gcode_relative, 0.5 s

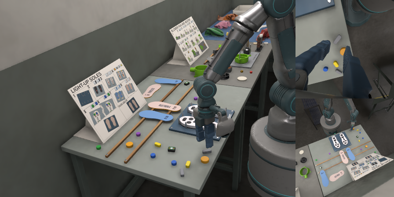R 229 301 869, -8 3 -100, -94 32 9, 41. Base. Camera -283 1122 1594, 63 -62 -46, -73 -67 -10

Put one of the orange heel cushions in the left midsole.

G91 G1 X-17.5 Y28.7 Z-29.7 A-0.3 B-0.2 C6.5 S40.9
